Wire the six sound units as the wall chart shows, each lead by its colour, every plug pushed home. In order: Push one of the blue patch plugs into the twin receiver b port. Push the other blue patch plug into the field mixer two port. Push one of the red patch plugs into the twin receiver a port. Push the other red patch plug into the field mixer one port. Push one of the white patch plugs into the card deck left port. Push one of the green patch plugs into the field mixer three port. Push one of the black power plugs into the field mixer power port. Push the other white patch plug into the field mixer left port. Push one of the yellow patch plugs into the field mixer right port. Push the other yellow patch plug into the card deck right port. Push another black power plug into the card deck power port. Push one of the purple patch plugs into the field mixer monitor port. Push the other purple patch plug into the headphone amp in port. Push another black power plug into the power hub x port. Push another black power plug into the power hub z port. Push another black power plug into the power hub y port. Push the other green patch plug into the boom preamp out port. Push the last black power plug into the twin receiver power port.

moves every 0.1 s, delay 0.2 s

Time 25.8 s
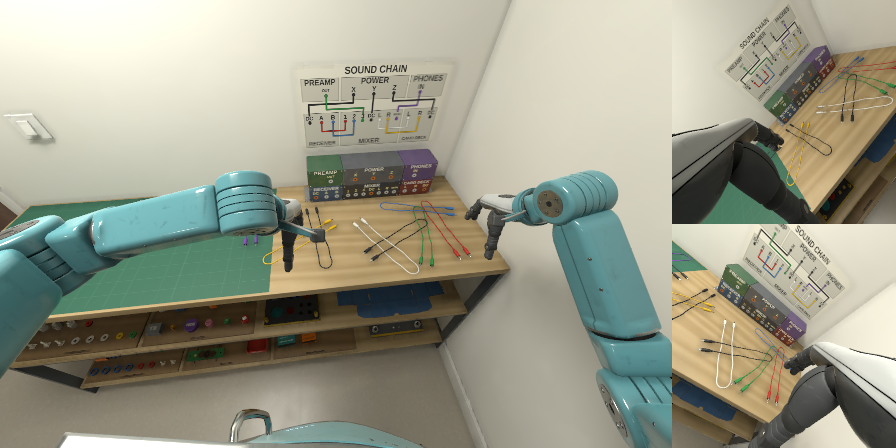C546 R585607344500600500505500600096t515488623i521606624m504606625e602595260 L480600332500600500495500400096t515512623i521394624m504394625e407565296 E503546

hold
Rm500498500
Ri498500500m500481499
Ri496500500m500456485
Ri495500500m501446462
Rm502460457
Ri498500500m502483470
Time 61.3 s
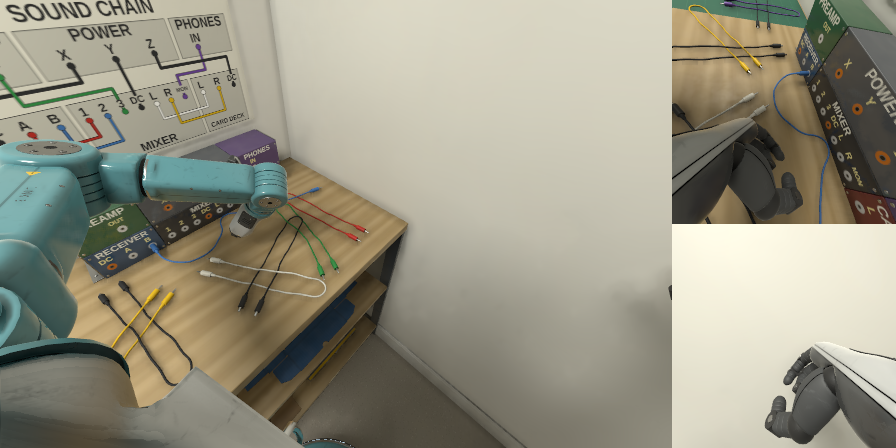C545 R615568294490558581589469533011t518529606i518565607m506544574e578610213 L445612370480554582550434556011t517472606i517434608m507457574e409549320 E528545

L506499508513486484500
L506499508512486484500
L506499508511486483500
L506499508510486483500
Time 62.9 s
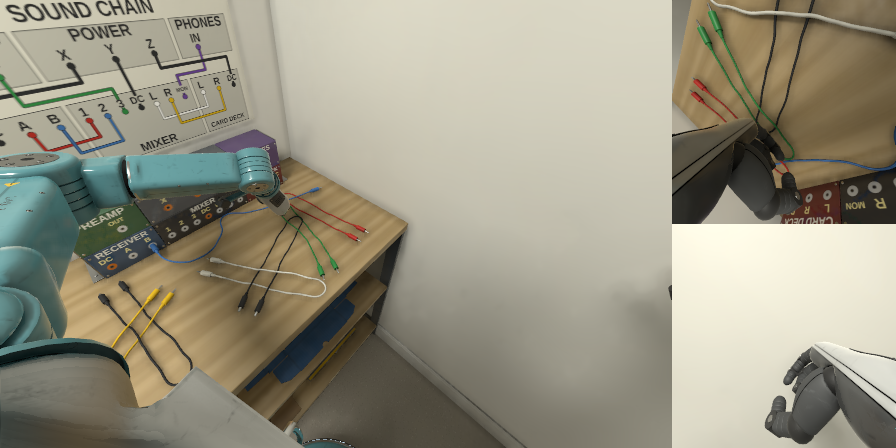C545 R615568294490558581589469533011t518529606i518565607m506544574e578610213 L454610384450547573432427500011t517472606i517434608m507457574e404552317 E528545

L506500508502485481500
L505500508502484481500
L505499509502484481500
L505500509501484481500
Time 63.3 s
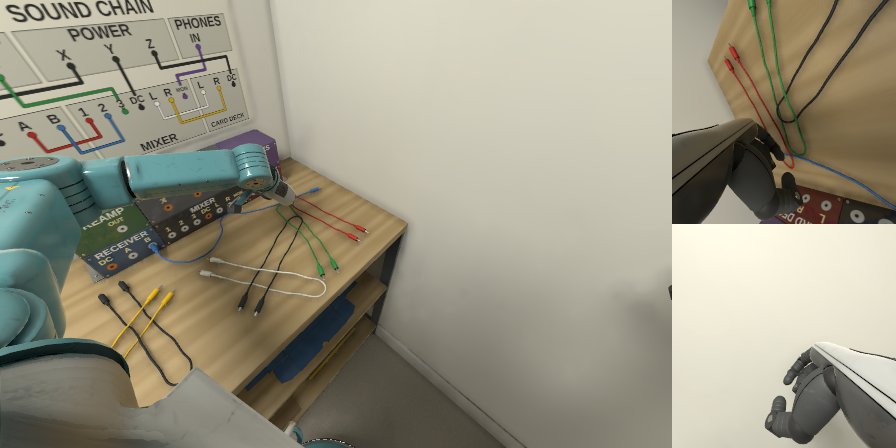C545 R615568294490558581589469533011t518529606i518565607m506544574e578610213 L457610387448557564418445482011t517472606i517434608m507457574e404553316 E528545

L506500509501484481500
L506500508501484482500
L505500508500485482500
L505500508499485481500
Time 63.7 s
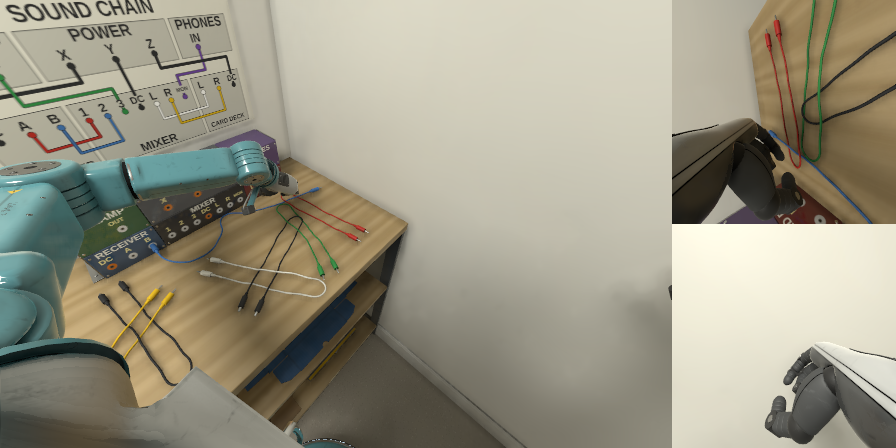C545 R615568294490558581589469533011t518529606i518565607m506544574e578610213 L459611391453572551414473457011t517472606i517434608m507457574e404554316 E528545

L505500509499484481500
L505501509499483482500
L506501508499484482500
L506500508499484481500e502502501
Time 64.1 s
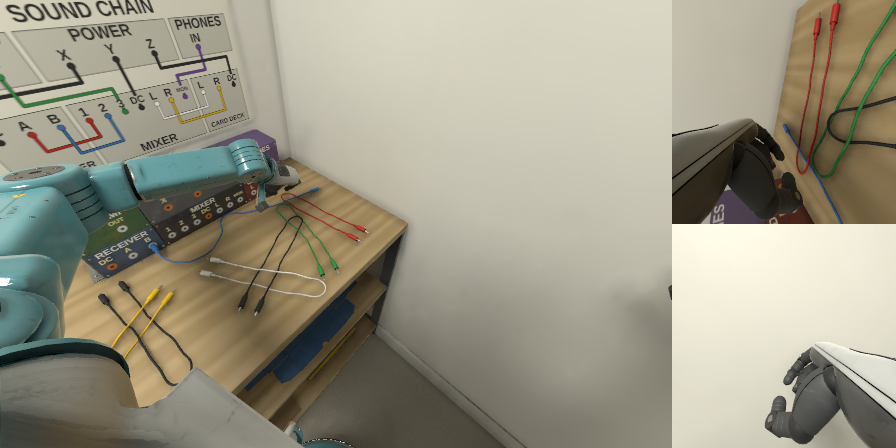C545 R615568294490558581589469533011t518529606i518565607m506544574e578610213 L462611394464584539422496438011t517472606i517434608m507457574e404556316 E528545

L505501508499484481500
L505501509499484482500
L505502508498484482500
L505501508498483482500
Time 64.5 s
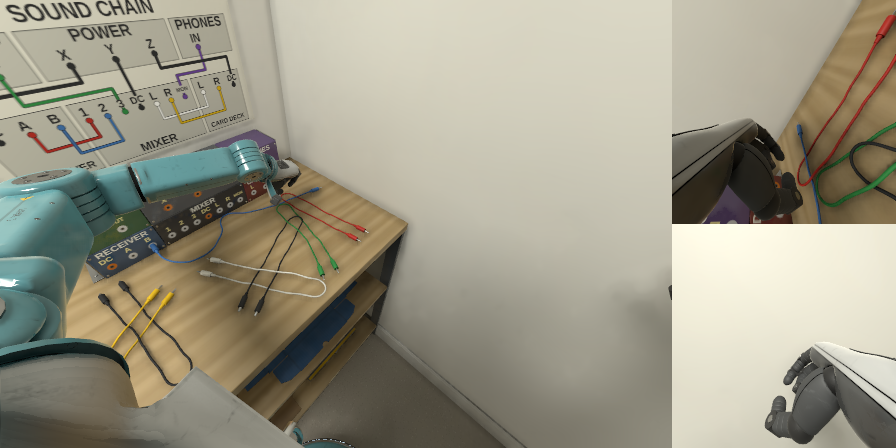C545 R615568294490558581589469533011t518529606i518565607m506544574e578610213 L465612397478592532438512422011t517472606i517434608m507457574e406558316 E528545

L506501508498483482500
L506502508498484482500
L506501508498484482500
L505502508497483482500
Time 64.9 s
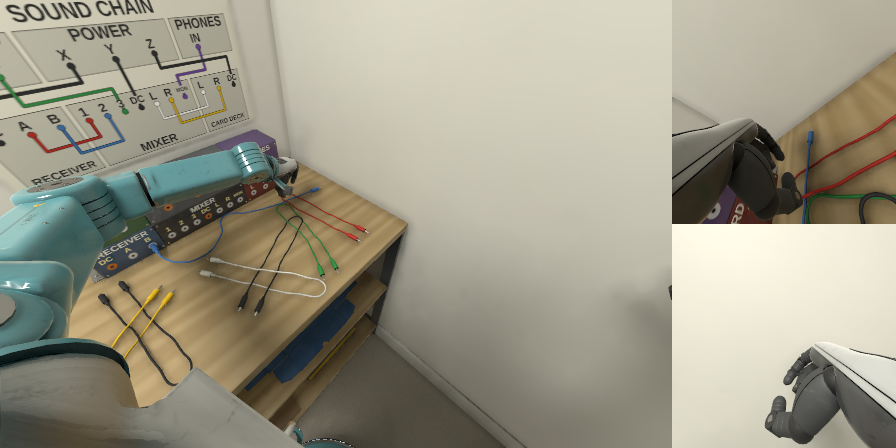C545 R615568294490558581589469533011t518529606i518565607m506544574e578610213 L468613400499597524468523408011t517472606i517434608m507457574e407561317 E528545

L505502508497483482500
L506502508497483483500
L506502508497483483500
L506503508498482483500
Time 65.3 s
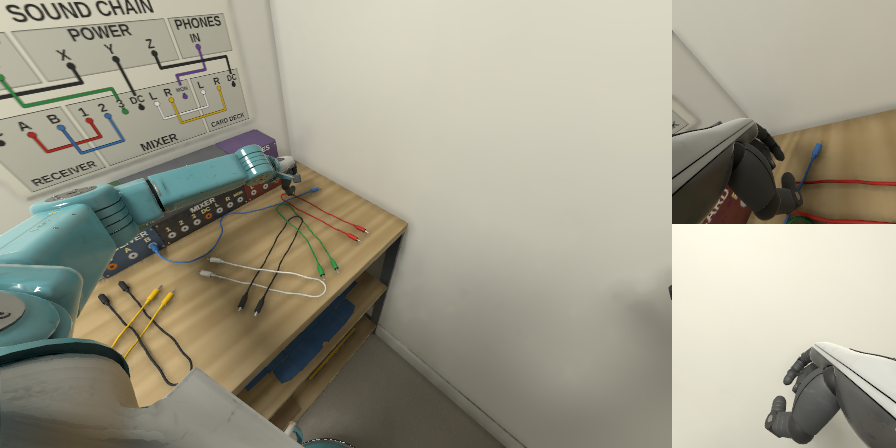C545 R615568294490558581589469533011t518529606i518565607m506544574e578610213 L471613403517596522494524403011t517472606i517434608m507457574e410565317 E528545

L506504508497482483500e510509501
L506503508497483483500e510508502
L506503508498482483500
L506504507497482484500
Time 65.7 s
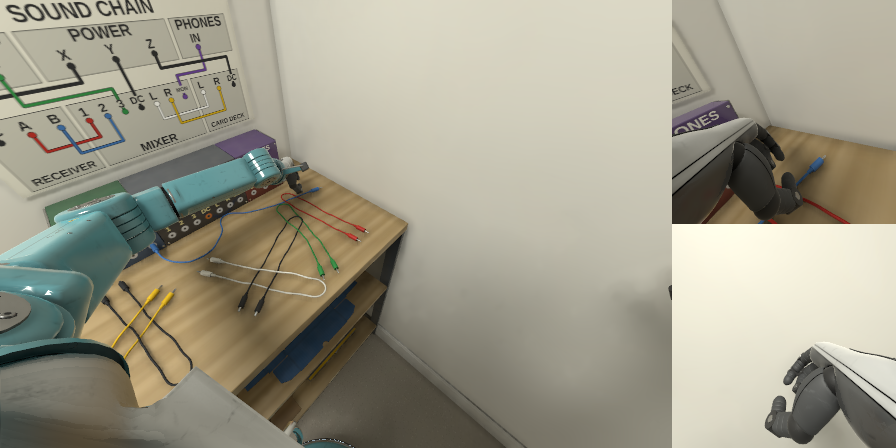C545 R615568294490558581589469533011t518529606i518565607m506544574e578610213 L475614407537589525529515405011t517472606i517434608m507457574e414570317 E528545

L505504507498485487500
L504504506499488490500
L504506505499493494500
L504507505
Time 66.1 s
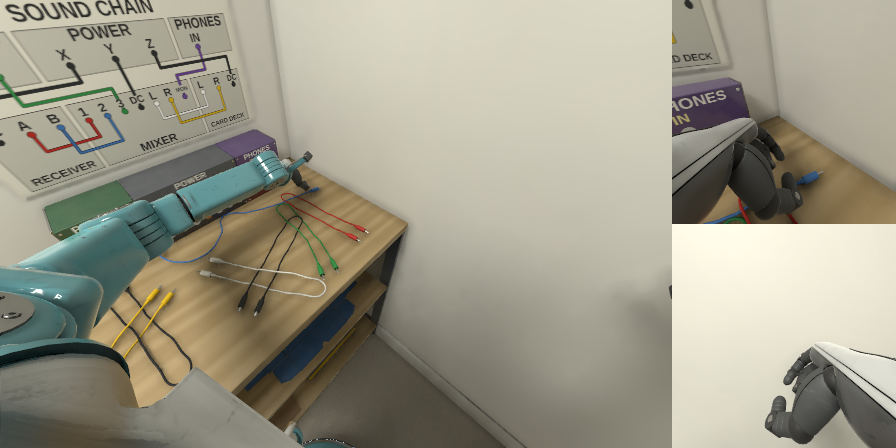C545 R615568294490558581589469533011t518529606i518565607m506544574e578610214 L478615411549581533552503415011t517472606i517434608m507457574e419574317 E528545

L503506504
hold
L500501500
hold
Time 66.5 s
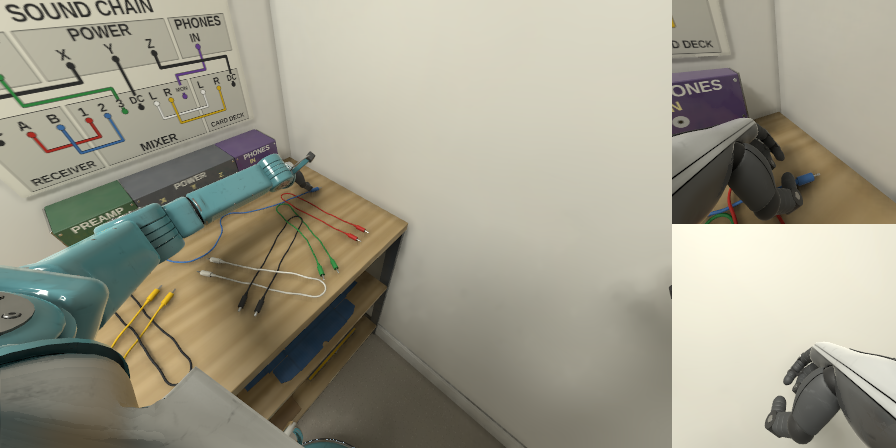C545 R615568294490558581589469533011t518529606i518565607m506544574e578610213 L479618413551579534556500417011t517472606i517434608m507457574e423576318 E528545

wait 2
L505501503500500499500
L511502506
L515506509500501500500
L515511509500501500500
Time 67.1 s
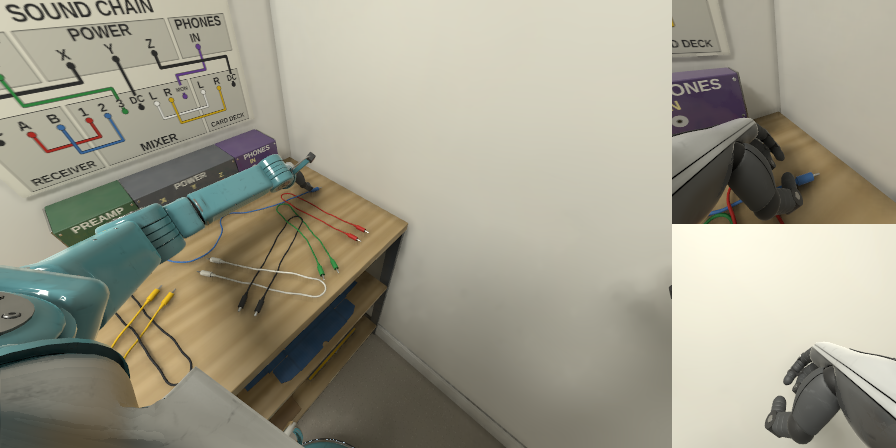C545 R615568294490558581589469533011t518529606i518565607m506544574e578610214 L480618413551579534556500417011t517472606i517434608m507457574e424576318 E528545

L510513506
L504513502
L500513499
L499512499
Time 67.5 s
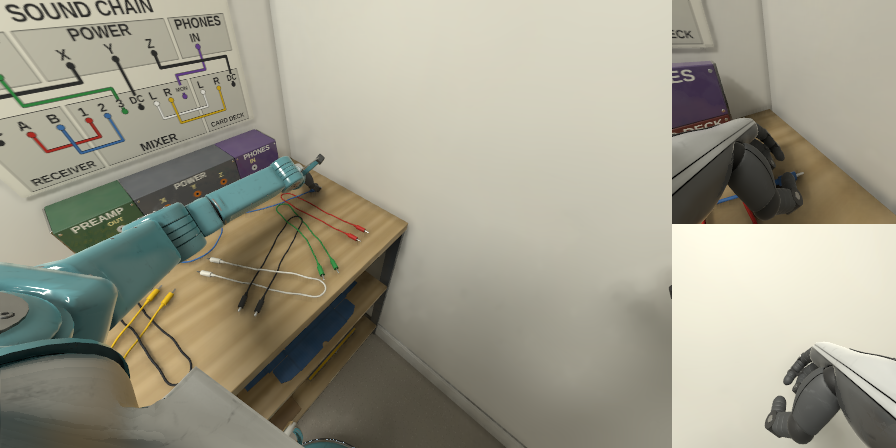C545 R615568294490558581589469533011t518529606i518565607m506544574e578610213 L485621416552579534555500417011t517472606i517434608m507457574e432578320 E528545

L498509500
L499507500
L500506499
L500504499
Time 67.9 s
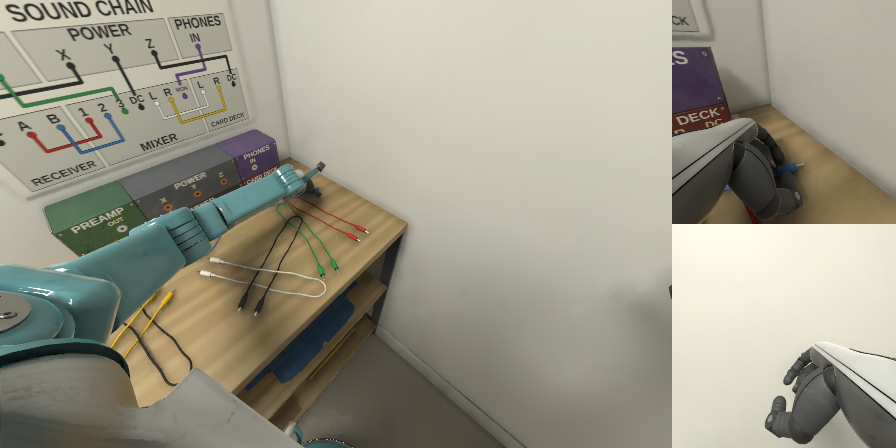C545 R615568294490558581589469533011t518529606i518565607m506544574e578610213 L485627416552579534555500417011t517472606i517434608m507457574e433580319 E528545

L500503500
hold
Lt501500501
Lt501498501i500502501
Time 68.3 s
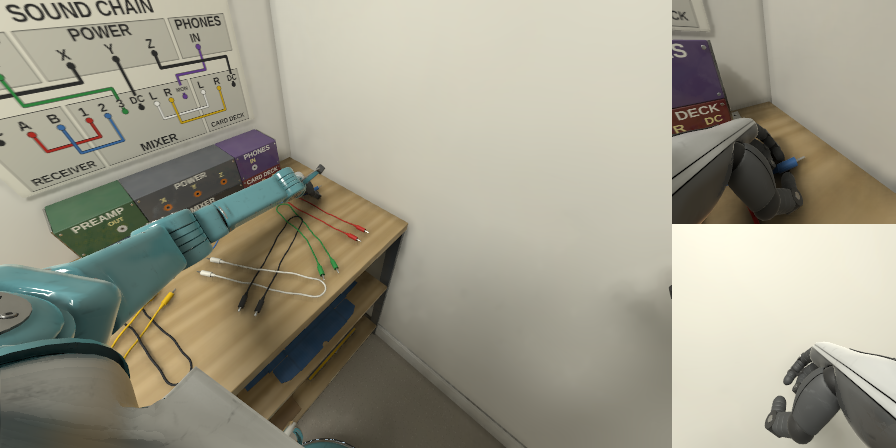C545 R615568294490558581589469533011t518529606i518565607m506544574e578610214 L485629416552579534555500417011t517472606i517434607m507457574e434580319 E528545

Lt500496501i500504501
Lt500496500i501505500
Lt500497500i501505500
Lt500498500i501505500
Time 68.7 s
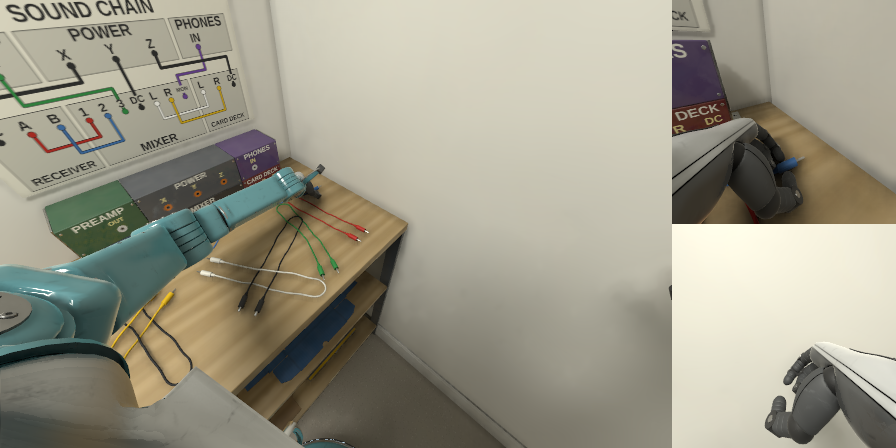C545 R615568294490558581589469533011t518529606i518565607m506544574e578610214 L485628416552579534555500417008t518470607i518436608m507457574e434580319 E528545

Lt500498500i500505500
Lt500498500i500503500
Lt500497498i501505498
Lt501486491i503514490m500500498
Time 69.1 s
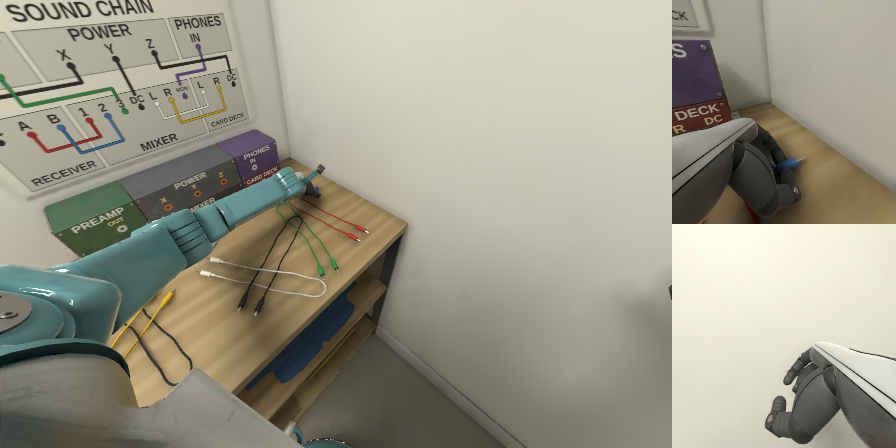C545 R615568294490558581589469533011t518529606i518565607m506544574e578610214 L485628416552579534555500417002t518467607i519442608m507457574e434580319 E528545

Lt503476483i505522482m500500497
L500500500t504474482i506523481m500500497
L500497500t503476484i504522484m500500497
L500493500t502480488i504519488m500500497
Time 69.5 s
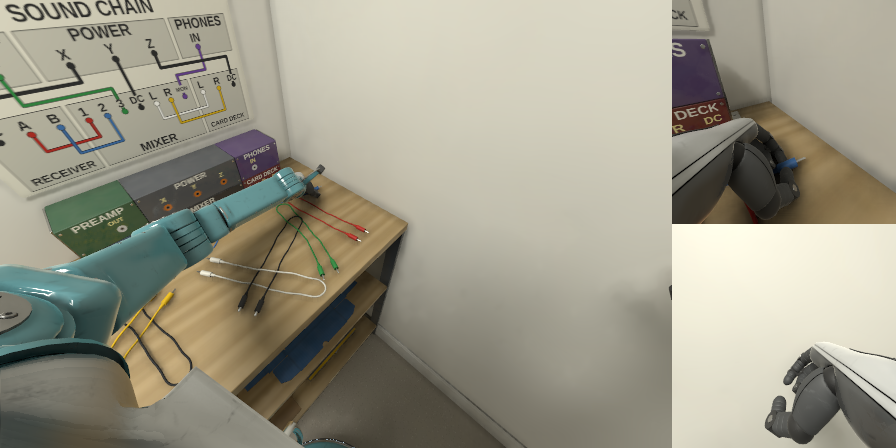C545 R615568294490558581589469533011t518529606i518565607m506544574e578610214 L485629416552579534555500417000t518465605i519444607m507457572e434580319 E528545

L500488500t502484491i503517490m500500497e494493502
L500485500t502488493i503513492m500500497
L499483501i502513492m500500497
L500484500
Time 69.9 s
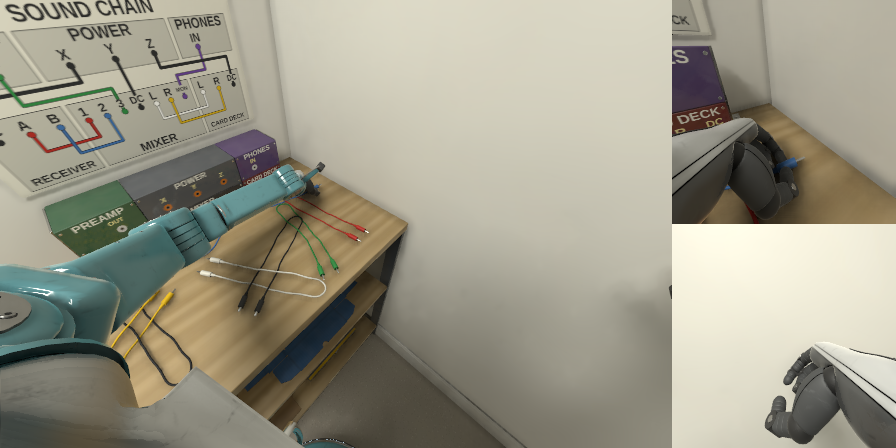C545 R615568294490558581589469533011t518529606i518565607m506544574e578610214 L485626416551579534555500417000t518464606i519444607m507456568e433579319 E528545

L500489500m500500497
hold
hold
Lm500499499
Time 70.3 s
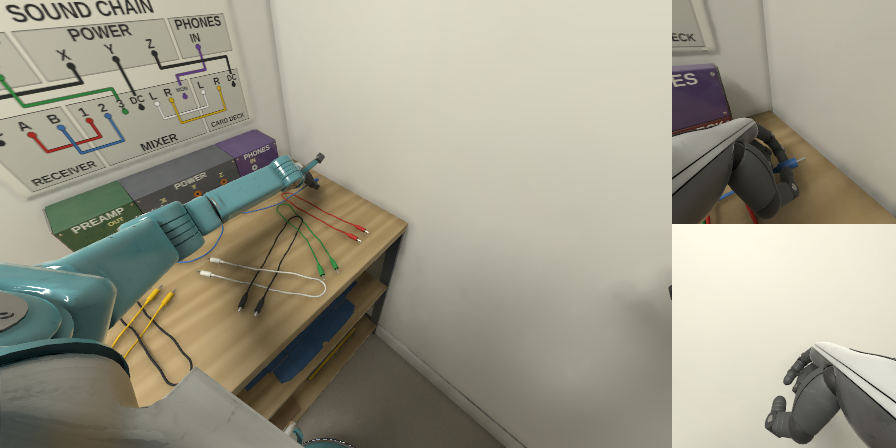C545 R615568294490558581589469533011t518529606i518565607m506544574e578610213 L485620416552579534555500417000t518465606i520444608m507456565e431577320 E528545

L500500500500501500500
L499498498500502502500
L497496497500503504500
L496496496499505508500
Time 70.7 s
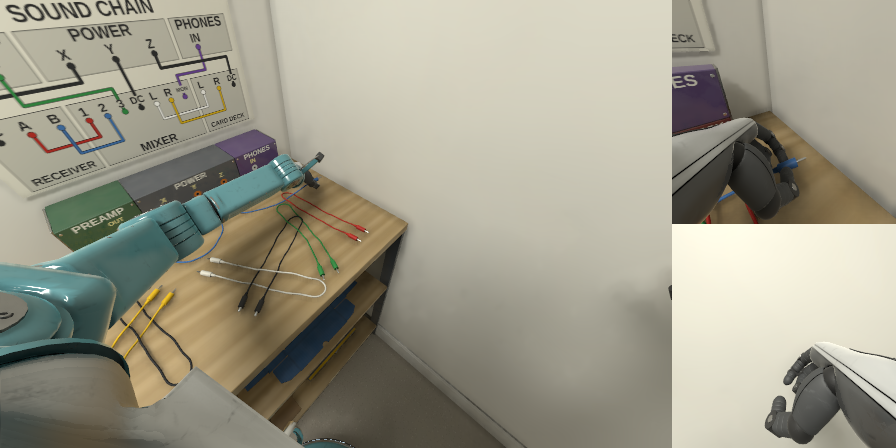C545 R615568294490558581589469533011t518529606i518565607m506544574e578610213 L485620416552579533554500416000t518465606i521444608m507456563e431577320 E528545

L495496496498507512500
L494496494498510516500
L492497492497513519500
L491497492496514520500
